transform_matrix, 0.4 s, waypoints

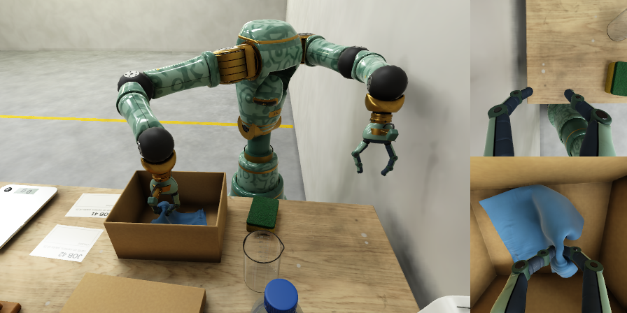R 252 -507 60, 5 -4 -100, -66 -75 0, 0, tips 0 4 93, 0 15 95. L 507 -159 159, 24 -27 -93, -75 -66 0, 35, tips 0 23 96, 0 -23 96. Camera 681 -649 490, -66 51 -55, 62 78 -2
right matrix: 0.745 -0.665 0.054 0.252 -0.663 -0.747 -0.044 -0.507 0.069 -0.003 -0.998 0.060; gripper: 0.000; thumb: 0.000 0.004 0.093; index: 0.000 0.015 0.095
left matrix: 0.620 -0.748 0.236 0.507 -0.698 -0.663 -0.270 -0.159 0.359 0.003 -0.934 0.159; gripper: 0.035; thumb: 0.000 0.023 0.096; index: 0.000 -0.023 0.096

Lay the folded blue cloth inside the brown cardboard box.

right matrix: 0.746 -0.664 0.055 0.220 -0.662 -0.748 -0.045 -0.515 0.070 -0.003 -0.998 0.030; thumb: 0.000 0.030 0.063; index: 0.000 -0.026 0.053
left matrix: 0.617 -0.747 0.245 0.507 -0.695 -0.664 -0.276 -0.159 0.369 0.000 -0.929 0.159
